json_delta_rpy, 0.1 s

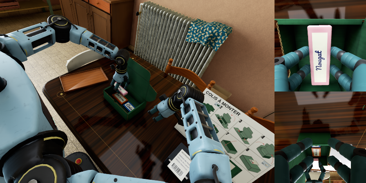R 490 -178 190, 0 42 -91, -100 -2 -1, 25, tips 19 -21 131, 19 20 131, -19 21 131, -19 -21 131. L 513 113 95, -1 1 -100, 100 1 -1, 30, tips 19 23 130, 19 -24 131, -19 -23 131, -19 23 131. Base. Camera 125 -350 715, 53 44 -72, 73 -67 13

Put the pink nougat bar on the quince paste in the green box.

{"right": {"grip": 0.23}, "left": {"position": {"x": 0.2, "y": -0.4, "z": -14.8}, "grip": 0.14}}
